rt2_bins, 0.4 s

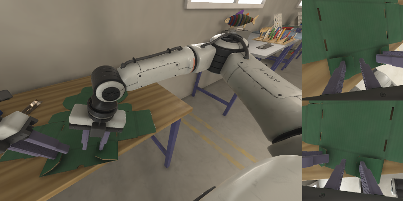R 419 37 45, 17 37 -92, -24 -88 -40, 38. L 449 141 45, -4 -40 -91, -25 -88 40, 38. Base. Camera 147 -40 408, 69 -36 -63, -47 -88 0

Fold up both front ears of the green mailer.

0 116 94 147 69 93 120 195 135 162 147 162 67 138 194 128 128 128
